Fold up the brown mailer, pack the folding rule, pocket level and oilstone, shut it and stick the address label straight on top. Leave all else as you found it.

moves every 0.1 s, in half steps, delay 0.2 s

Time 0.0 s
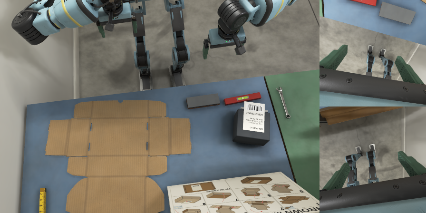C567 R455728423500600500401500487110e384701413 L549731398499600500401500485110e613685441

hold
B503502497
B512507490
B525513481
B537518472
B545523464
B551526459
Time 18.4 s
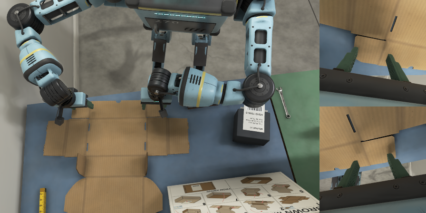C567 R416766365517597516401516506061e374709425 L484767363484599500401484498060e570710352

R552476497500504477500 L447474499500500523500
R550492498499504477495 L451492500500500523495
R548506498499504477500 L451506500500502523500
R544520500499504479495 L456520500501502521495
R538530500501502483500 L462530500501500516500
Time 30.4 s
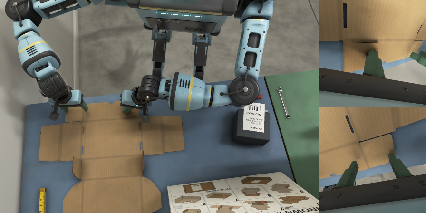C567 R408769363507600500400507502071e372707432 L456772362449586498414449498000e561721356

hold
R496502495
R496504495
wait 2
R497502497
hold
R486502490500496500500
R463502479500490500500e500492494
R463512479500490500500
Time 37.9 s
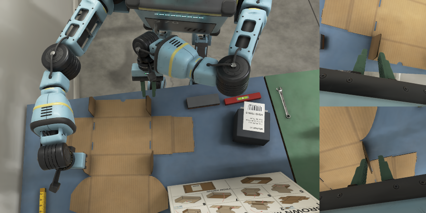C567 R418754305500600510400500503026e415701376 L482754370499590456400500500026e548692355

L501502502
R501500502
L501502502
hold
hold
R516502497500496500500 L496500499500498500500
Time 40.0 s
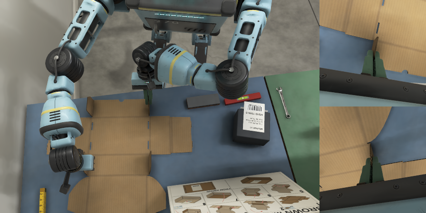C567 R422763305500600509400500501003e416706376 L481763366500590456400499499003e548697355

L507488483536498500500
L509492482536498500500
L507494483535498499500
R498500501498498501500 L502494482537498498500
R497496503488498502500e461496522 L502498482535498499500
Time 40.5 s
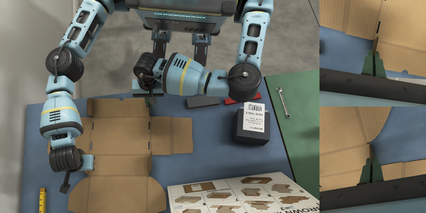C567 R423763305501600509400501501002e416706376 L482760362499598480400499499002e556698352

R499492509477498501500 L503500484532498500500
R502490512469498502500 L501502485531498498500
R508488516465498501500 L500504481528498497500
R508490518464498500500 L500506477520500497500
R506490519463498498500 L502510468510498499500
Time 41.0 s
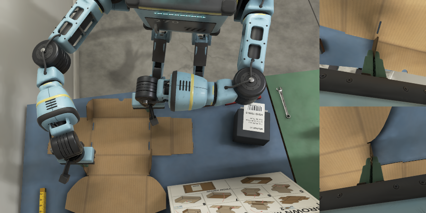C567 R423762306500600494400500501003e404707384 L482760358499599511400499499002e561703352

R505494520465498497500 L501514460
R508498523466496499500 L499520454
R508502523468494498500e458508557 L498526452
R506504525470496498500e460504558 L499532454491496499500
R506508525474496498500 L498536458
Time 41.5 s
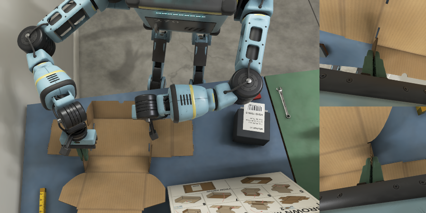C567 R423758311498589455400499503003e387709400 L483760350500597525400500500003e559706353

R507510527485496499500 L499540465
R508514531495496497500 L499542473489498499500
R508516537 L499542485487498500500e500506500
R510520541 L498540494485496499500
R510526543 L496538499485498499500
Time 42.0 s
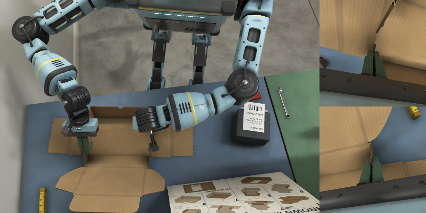C567 R423757316498577437400499503003e380711413 L483766342500597522400500500003e557708353

R508532544 L496532499487498500500
R507536540
R507542538
R506546536
R505550528
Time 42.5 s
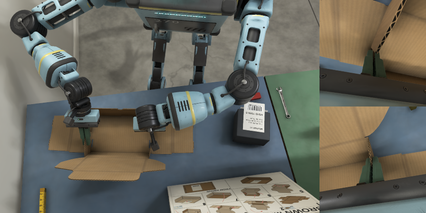C567 R423759324498577436400500503003e377711419 L483771341500599516400500499003e557708353

R505550513
R504550501
R504552494
R502546493
R499542496
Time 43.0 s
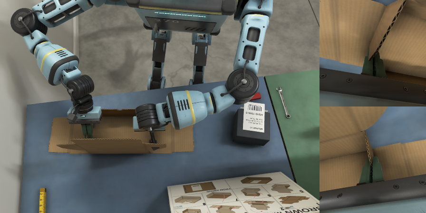C567 R424765329499577436400500501003e376712423 L483771342500599515400500499003e557708353

hold
R499542496
R499542496508500499500
hold
hold
L498504494500500500500
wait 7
L498504494500500500514
hold
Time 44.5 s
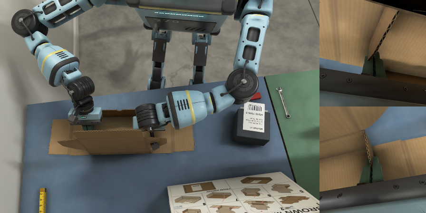C567 R424766329499578437400500500002e376713422 L483771342500599515400500498002e557709353

hold
hold
L499494496
L499466498498502501500
L499438498
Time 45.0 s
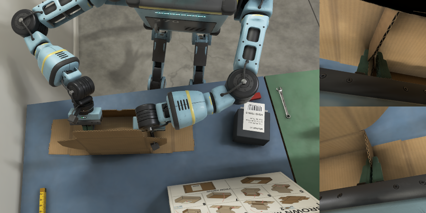C567 R424766329499578437400500500002e376713422 L483771341500599515400500498016e557709353

L505428496
L513432494498500501508
L525448492496500501500
L543470490496500501516e549476490
L561492486494500502500e573486490
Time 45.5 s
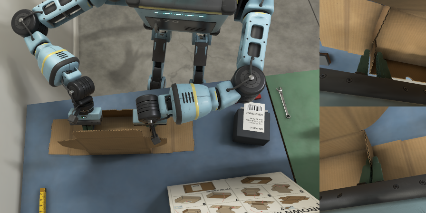C567 R424766329499578437400500500002e376713422 L484757342499599513400499499016e560701352

L573510484491498505514e584500493
L579520484491498505500e592508498
L577528484491500505512
L569540485492500503500
L557552487494500502507
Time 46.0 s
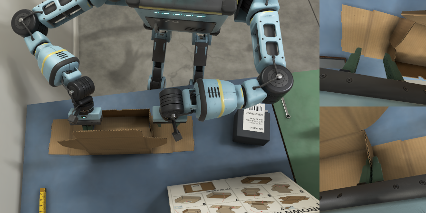C567 R424766329499578437400500500002e376713422 L502752339495600505400495498051e580699350

L541566490
L527570493498500501500
L511546494
L501516496
hold
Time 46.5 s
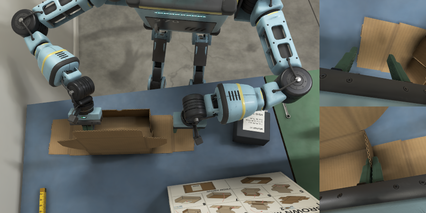C567 R424766329499578437400500500002e376713422 L516767337493600500400493498070e596706353

hold
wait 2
L497504492
L496504489
hold
hold
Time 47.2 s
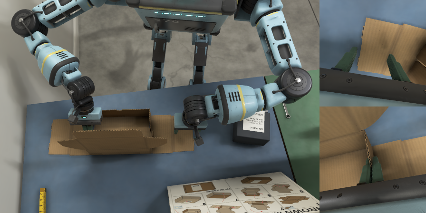C567 R424766329499578437400500500002e376713422 L517769337493600499400493498070e596707353

hold
L497526503e498506501
L494546508e494516502
L491536505
L489514499
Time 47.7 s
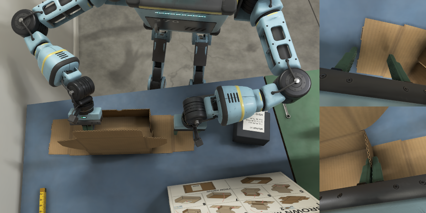C567 R424766329499578437400500500002e376713422 L517771337493600499400493498070e596708353

L486508496
L484508497
L486500496
L488492496
L486480496
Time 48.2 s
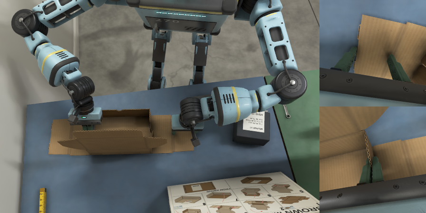C567 R424766329499578437400500500002e376713422 L515774338494600499400494498071e593709353

L484472497
L480468496
L475464496
L471464495
L467468496
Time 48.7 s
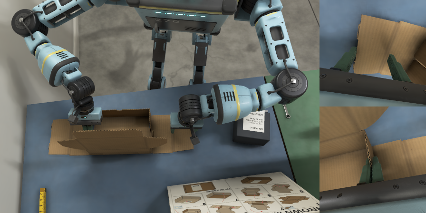C567 R424766329499578437400499501002e376713422 L514768338495600500400495498072e592707352

L463472496
L458476495e473482494
L456482496
R498540494 L454486496
L456494496
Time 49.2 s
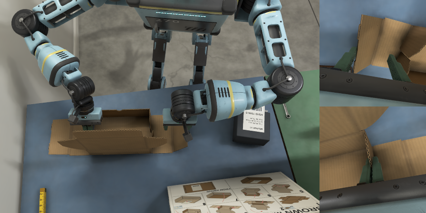C567 R424766329499578437400499501002e376713422 L507758338495600499400495498071e586702351

L465498495501502504486
L499492496
L535486499501500504474
L547486501
L539492502500500500476
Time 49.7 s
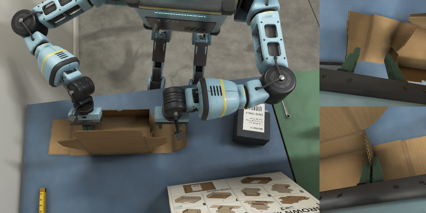C567 R424766329499578437400500500002e376713422 L501755338494600500400494499057e580700350

L528500503
L522504503500500500477
L520508504
L520506504
L511506501502500499500e513494502
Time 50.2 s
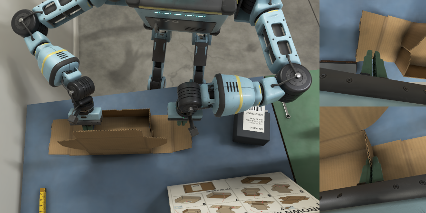C567 R424766329499578437400500500002e376713422 L512753341493600499400493499000e592699351

hold
L498502494
hold
L501506496
L516520492
L534534488
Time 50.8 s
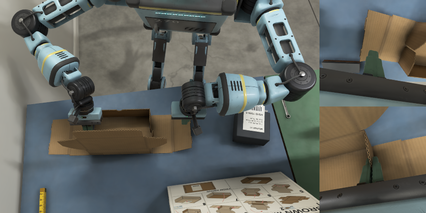C567 R424766329499578437400500500002e376713422 L514753341493600499400493499000e595699352

L544538487
L540540488
L525552492
L502558493501500502500
L477524495501498510500
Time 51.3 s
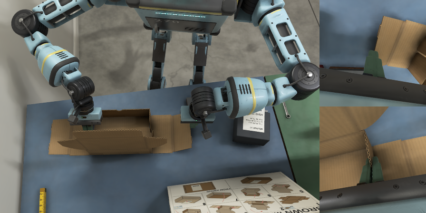C567 R424766329499578437400500500002e376713422 L523760340493600500400493499000e603703354

L458482495501500523500
L447466495500500532500e510498503
L441474495499500534500
L444488496499500534500
L452506495500500532500
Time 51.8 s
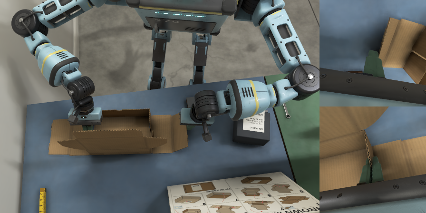C567 R424766329499578437400500500002e376713422 L517763340478598500402478498000e605707355

L471534495500500519500
L485556494
L490560495502500499500
L488546496501500497500
L486520496501500502500
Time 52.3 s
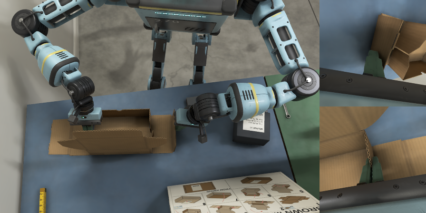C567 R424766329499578437400500500002e376713422 L508767340458591499409458499000e606715357

L484496497500500506500
L480476496500500513500e502492499
L472460497501500515510
L467454496501502510507
L461454496501502504509
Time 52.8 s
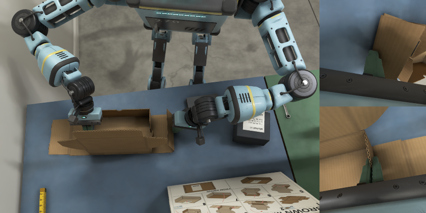C567 R424766329499578437400500500002e376713422 L505769339454589499411454498000e605717358

L452452495501500502500
R499540496 L446454495500500500525
L441472495500500500500
L437488496500500500527
L437502494501500496500e432488487
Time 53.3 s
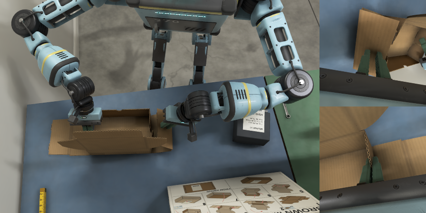C567 R424766329499578437400500501002e376713422 L495756339450587499413450499022e598712354

L437512494500500487511
L454522495501498478500
L473530494501498472500
L485532494500500470500
L490532495501500472491
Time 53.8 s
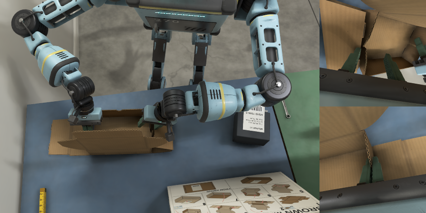C567 R424766329499578437400499501002e376713422 L480756339459591499409459498054e579709351

L498530494500500470500
L503528495500500470487
R499532496 L507524496500500468500
R499526496 L511520494497500472485
R499518496 L511514490483498482500
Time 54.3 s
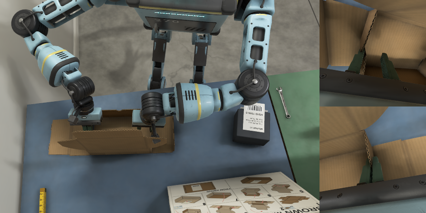C567 R424766329499578437400500501002e376713422 L478764339486599500401486498033e562706352

R499512496 L511512488468498492494e501478497
R499508496 L512510485458500495500
R499504496 L513510481456502496494
L512510479456502496500
L509512482460500495500
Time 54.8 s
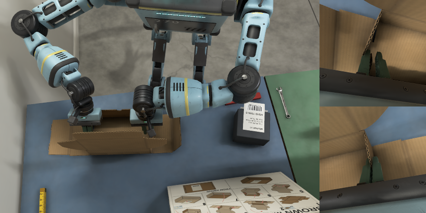C567 R424766329500579439400500500002e376713421 L481767337502598479400501498014e557701352

L503510490478500497500
L501510497
L502518499500500500500
L500526500
L500530500e494510502
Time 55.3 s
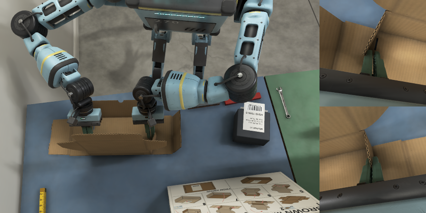C567 R424766328500579439400500500002e376713421 L483769333505588453400504498005e555700353

L501532502
L501534504
L502534506
L501528504
hold
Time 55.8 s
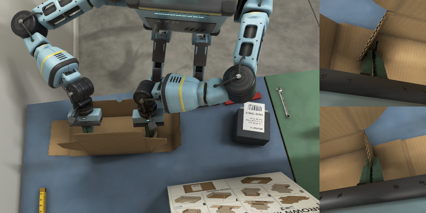C567 R424766328500579439400500500002e376713421 L483773333504589455400504498005e555702353

hold
R498506501 L501484504504502499508
R498510501 L503442503504502499509
R498512501 L506412500503500501500e519446494
R498514501 L512416504508500504506e527448493
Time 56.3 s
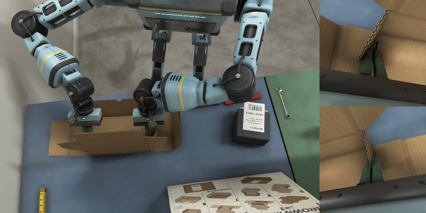C567 R424766328500579439400500500002e376713421 L483772334504588453400504498012e555702353

R498516501 L525434504513500508500
R498518501 L537456504518500511506
R497518499 L549474507524502515500
R497522499 L556486510530502519507
R497524499 L561492511532502521500
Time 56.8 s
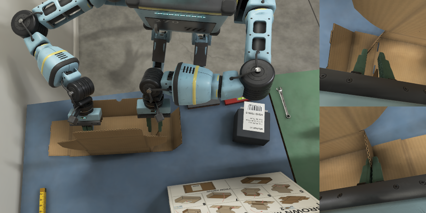C567 R424766329500578438400500500002e376713422 L489752335499592461400498499026e566691351

R497526499 L561494511532502519506e599516506
R497526499 L556498510528502520500e595518512
R497528499 L550504510525502523500e593528519
R499528496 L544516511520502527500
R499528496 L535520509513502527500
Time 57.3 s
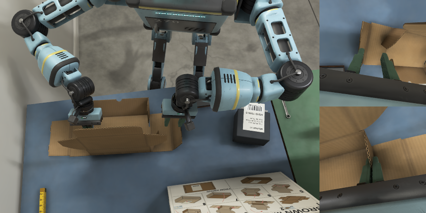C567 R424766329500578437400500500003e376714422 L505749338480597487402479498039e593696351

R497528499 L519518506508500516500
R497528499
L497502497
hold
hold
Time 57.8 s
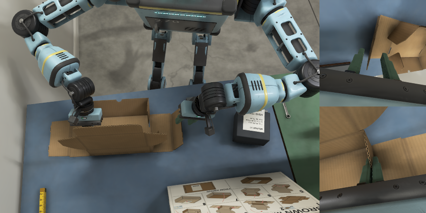C567 R424767329500578437400500500002e376714422 L513752341462593498407462495039e609703357

hold
hold
L499500498
hold
L499502496
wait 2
L475502475491498486488
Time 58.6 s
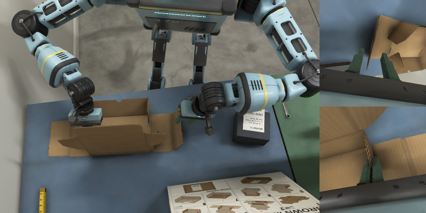C567 R424767329500578437400500500002e376714422 L513752341463593498407463495039e609703357

L450500453481496470474
L440500447478496465500
L442500446478496465484
L443498445478494465500e380460488
L447500448478494467500
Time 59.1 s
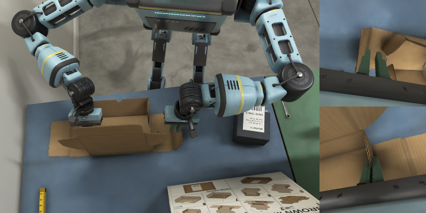C567 R424767329500578437400500500002e376714422 L503752332482597485402482497006e593698351

L466522467485498480500
L487546487
L499558496
L494554502
L476534517
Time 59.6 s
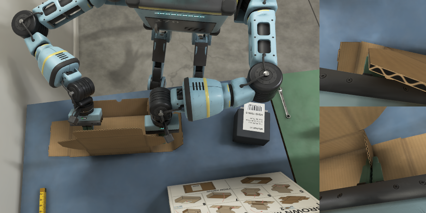C567 R424767329500578437400500500002e376714422 L495758324501596472400500495000e570695350

L459514529e461502505
L452502527
L451502517
L449502505
L451500500
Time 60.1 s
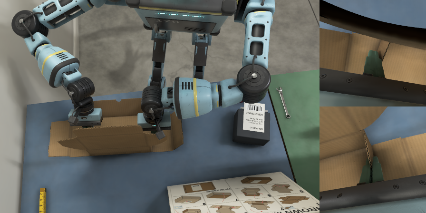C567 R424767329500578438400500500003e376714422 L487763330501596472400500495000e563699351

L472480499
L507458502500500500510
L539444504505500503507e547466488
L560446509511500509516e575470485
L578462518520502514500e609490486
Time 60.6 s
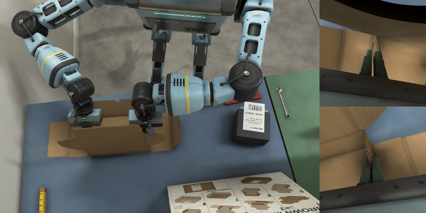C567 R424767328499578438400500501003e376714421 L481759331501596472400500495006e557697352

L590480529527504518524e626512493
L591496530530504526500e637528504
L584508529525502531500e644538519
L569520523515502539500e636550532
L550522517508502542500e620552542
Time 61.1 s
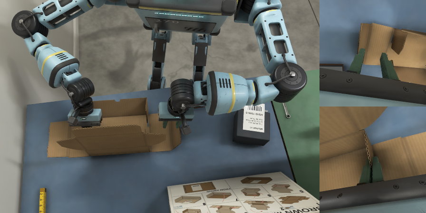C567 R424767328499578438400500501003e376714421 L504750338482598493402482496036e587696350

L526518508505502528500e576534531
L506506500
hold
hold
L478532497501498496496
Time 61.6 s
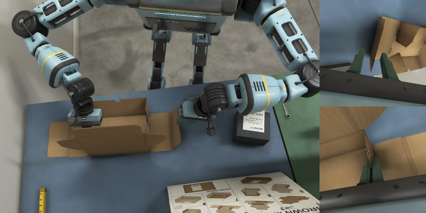C567 R424767328499578438400500501002e376714422 L513753341459591498409459496036e611706358

L457562498500498494482
L455576498
L467570496
L484544497
L493514498
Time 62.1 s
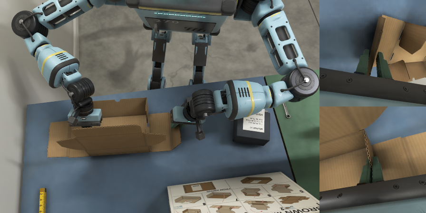C567 R424767328499578438400500501002e376714421 L507764341462593498408462495018e604711356

L499502496
L499502498499500498482
hold
hold
hold
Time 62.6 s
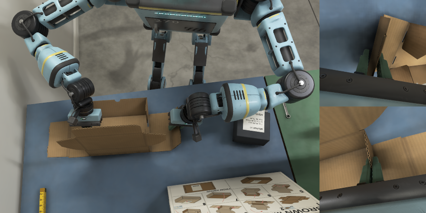C567 R424767328499578438400500501002e376714421 L504769341463593497407463495012e601714356

L497500497501500497500
L494498496501500485500
L490494495503500472500e442468479
L488490496503500465500
L486484496503500465500
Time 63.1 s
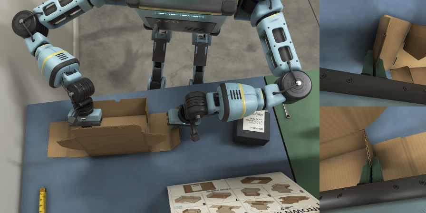C567 R424767328499578438400500501002e376714421 L504769341468595498406468495003e598712354

L484480497503500465500
L480476496502500468500
L478470497503500472500
L473466496502500476500
L469466496501500483500
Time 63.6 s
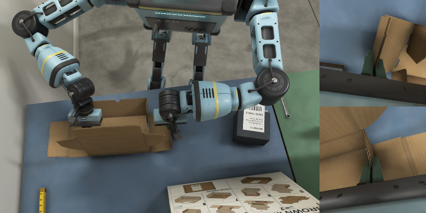C567 R424767328499578438400499502003e376714421 L502763341505600500400505494003e577703350

L465466497501500491500
L463468496501500497500
L461470496
L458476495e463480508
L461480496
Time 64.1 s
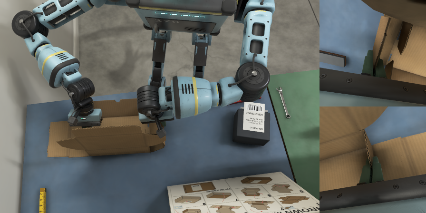C567 R424767328499578438400500502003e376714421 L494753340518598501402518495003e561696351

L475490496
L490496497
hold
hold
L499502496500500500522
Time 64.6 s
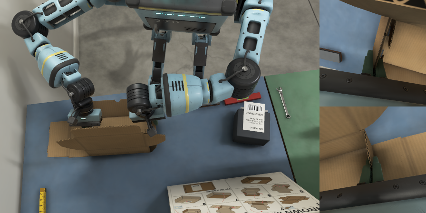C567 R424767328499578438400500502003e376714421 L487749340517598501402517495003e554693353

hold
hold
hold
L498496501
R503524501 L502472512501500502500
